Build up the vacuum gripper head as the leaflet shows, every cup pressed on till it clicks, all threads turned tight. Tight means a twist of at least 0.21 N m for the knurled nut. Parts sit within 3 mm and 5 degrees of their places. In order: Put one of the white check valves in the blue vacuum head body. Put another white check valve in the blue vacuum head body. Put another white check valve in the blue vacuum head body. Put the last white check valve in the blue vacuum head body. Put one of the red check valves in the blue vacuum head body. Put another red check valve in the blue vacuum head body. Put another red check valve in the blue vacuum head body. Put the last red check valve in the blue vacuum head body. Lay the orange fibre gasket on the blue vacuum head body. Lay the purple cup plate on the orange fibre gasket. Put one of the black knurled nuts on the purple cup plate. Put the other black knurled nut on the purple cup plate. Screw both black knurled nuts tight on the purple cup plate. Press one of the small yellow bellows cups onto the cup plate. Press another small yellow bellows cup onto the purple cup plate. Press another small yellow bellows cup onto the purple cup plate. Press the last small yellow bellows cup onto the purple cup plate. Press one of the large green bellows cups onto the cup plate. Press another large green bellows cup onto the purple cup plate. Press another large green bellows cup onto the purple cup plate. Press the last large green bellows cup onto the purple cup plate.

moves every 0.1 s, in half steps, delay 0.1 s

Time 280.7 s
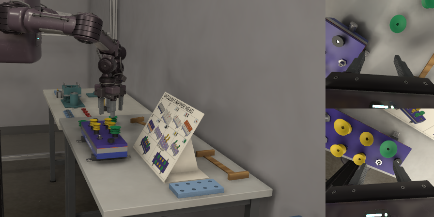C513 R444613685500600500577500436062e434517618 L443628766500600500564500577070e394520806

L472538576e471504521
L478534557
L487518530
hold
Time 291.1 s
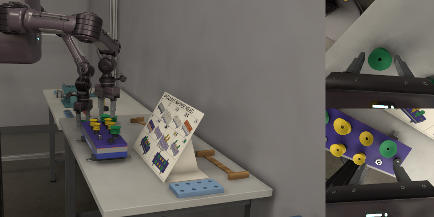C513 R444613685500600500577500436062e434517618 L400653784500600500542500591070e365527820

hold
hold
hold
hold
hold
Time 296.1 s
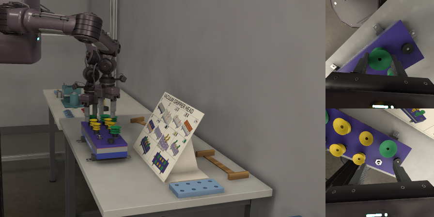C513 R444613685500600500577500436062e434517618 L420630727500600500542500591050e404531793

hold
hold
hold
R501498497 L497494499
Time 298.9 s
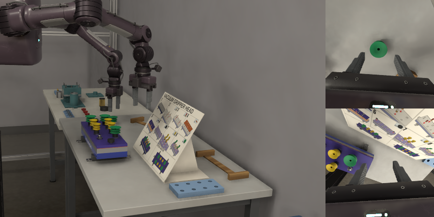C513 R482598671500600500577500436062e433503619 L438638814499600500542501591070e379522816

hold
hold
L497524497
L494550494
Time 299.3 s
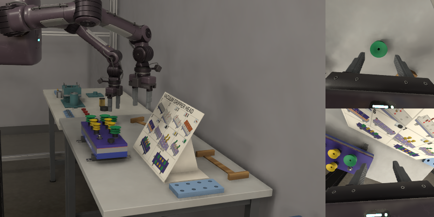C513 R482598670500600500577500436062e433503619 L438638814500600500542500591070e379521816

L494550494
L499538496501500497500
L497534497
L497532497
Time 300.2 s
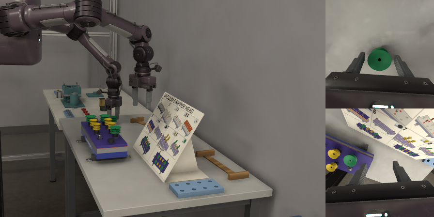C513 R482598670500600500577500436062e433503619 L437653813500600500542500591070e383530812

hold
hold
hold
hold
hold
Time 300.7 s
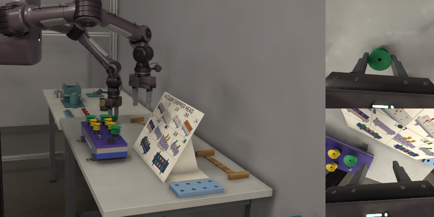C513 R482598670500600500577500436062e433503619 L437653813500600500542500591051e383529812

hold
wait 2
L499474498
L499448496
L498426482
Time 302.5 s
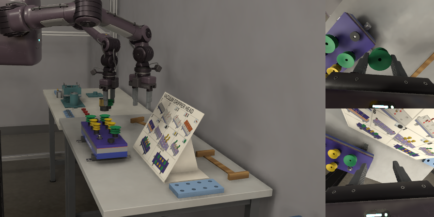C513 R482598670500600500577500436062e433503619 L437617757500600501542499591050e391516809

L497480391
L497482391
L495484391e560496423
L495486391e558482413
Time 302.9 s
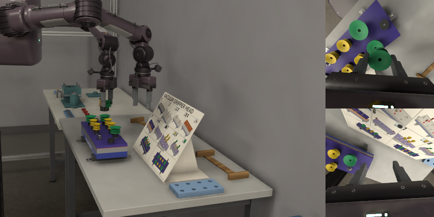C513 R482598670500600500577500436062e433503619 L437613733500600500542500591050e404517796

L498488393e552484409
L498494393
L498498393e538498404
L498502393e531488396
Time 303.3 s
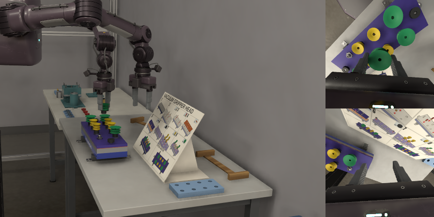C513 R482598670500600500577500436062e433503619 L437612709500600501542500591050e416515776

R496498501 L496510395
L497526401
L496542412
L498552441
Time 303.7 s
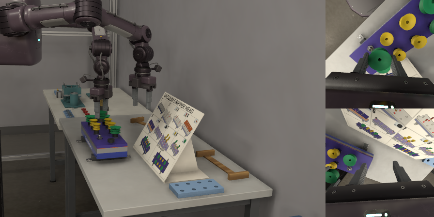C513 R482598670500600500577500436062e433503619 L437616686500600501542499591050e421516753

L498554471
L497534492e495532487
hold
hold
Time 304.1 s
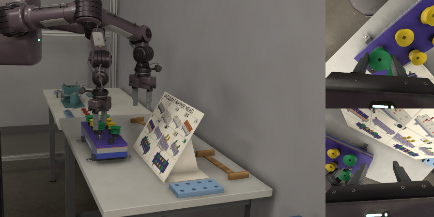C513 R482598670500600500577500436062e433502619 L437625679500600500542500591050e420524743

hold
hold
hold
hold
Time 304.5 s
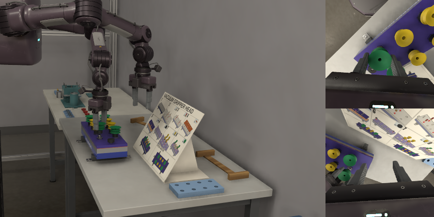C513 R482598670500600500577500436062e433502619 L437625679500600500542500591050e420524744

L498500505
hold
hold
hold
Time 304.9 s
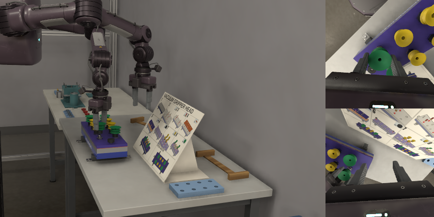C513 R482598670500600500577500436062e433502619 L437625680500600500542500591050e420524744

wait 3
L499502503
L499508503
L496510501
L496510501
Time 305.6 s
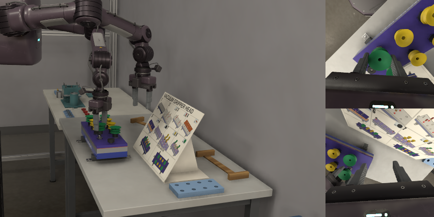C513 R482598670500600500577500436062e433502619 L438626680500600500542500591050e420525744

L498508501
L498508501
L497508503
L497510503
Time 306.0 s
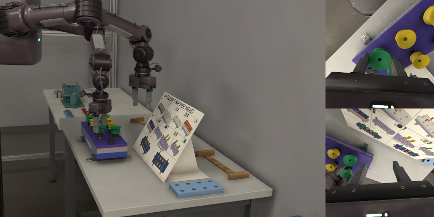C513 R482598670500600500577500436062e433502619 L437629679500600501542499591050e420526743

L496510501
L496510501
L496514501
L496518501
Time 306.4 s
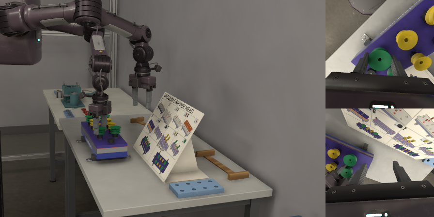C513 R481598670500600500577500436062e433502619 L437630680500600500542499591050e420527743

L496520501
hold
hold
L498508501
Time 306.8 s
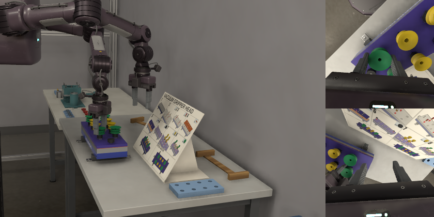C513 R481598670500600500577500436062e433503620 L437630680500600500542499591050e420527742

L498498501500502500511
L498496501
hold
L496496501
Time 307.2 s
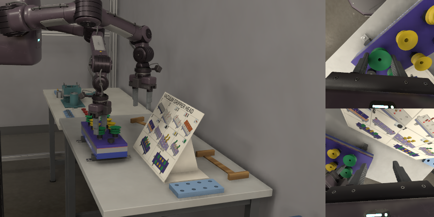C513 R482598670500600500577500436062e433503619 L438630679500600500542499591054e420527743

L494492502
L495466504
L494440502
L489430498
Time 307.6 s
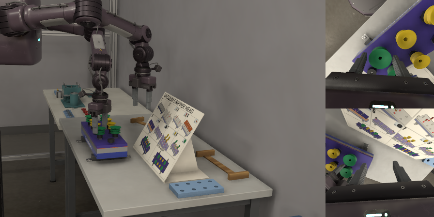C513 R482598670500600500577500436062e433502619 L437627679500600500543499590061e420525744

L479428495e503452508
L472428493e503436497
L472432493e499428492
L476444494e497442497
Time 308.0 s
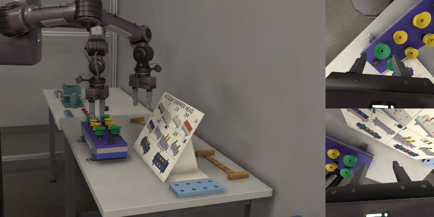C513 R482598670500600500577500436062e433503619 L434611678501600500543500590061e421514745

L482458498e496462495
L489476500e498480501
L496492501e499494498
Le500500500
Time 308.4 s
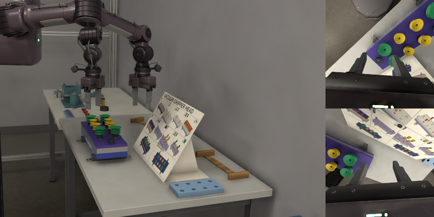C513 R482598670500600500577500436062e433503619 L430602677501600500543499590061e420504744

hold
hold
hold
hold
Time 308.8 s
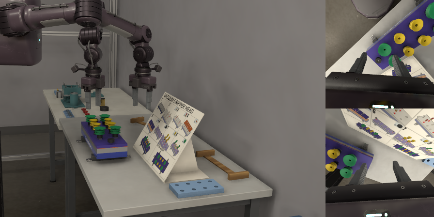C513 R482598670500600500577500436062e433503619 L430602677500600500543500590061e420504744

hold
hold
hold
hold
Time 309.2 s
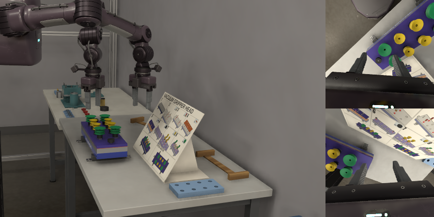C513 R482598670500600500577500436062e433503619 L430602677500600500543500590061e420504744

hold
hold
hold
hold
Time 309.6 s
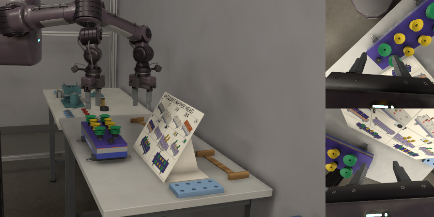C513 R482598670500600500577500436062e433503619 L430602677500600500543500590061e420504744

done
